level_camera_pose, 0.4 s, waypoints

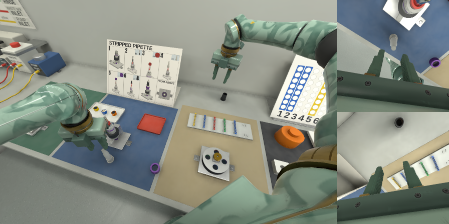R 245 373 549, 0 100 1, 81 1 -58, 43. L -238 418 220, 0 100 -1, 100 0 10, 36. Base. Head -28 48. Camera 546, 0 74 67, 100 0 0
R561593387500600501581501442043 L441604305500600499600500510036 B500500500 E500500

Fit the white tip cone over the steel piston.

R579604396506599513591500458043
